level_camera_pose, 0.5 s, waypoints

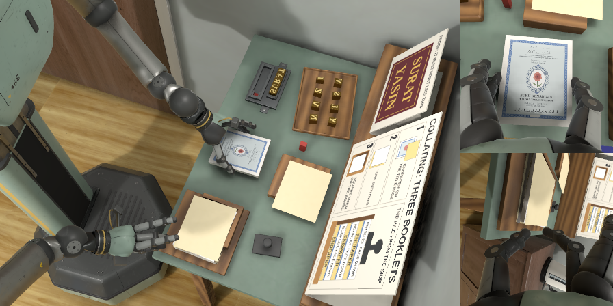R -221 1336 406, 85 50 13, 50 -86 8, 19, tips 0 -19 145, 23 102 129, 0 18 146, -23 103 129. L -27 1379 695, 59 78 -20, -32 0 -95, 115, tips 0 68 145, 23 -79 144, 0 -64 147, -23 -79 145. Base. Camera 1413, -3 90 44, 100 4 0
R445834352585550513550414508019t500500500i500500500m500500500r500500500 L493845424559578480468500405115t500500500i500500500m500500500r500500500 B500500500

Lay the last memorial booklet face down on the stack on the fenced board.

R445827352585550513550414508022t500498500i500499500m500502500r500501500 L493837424559578480467500405100t500480504i500502501m500534501r500501501
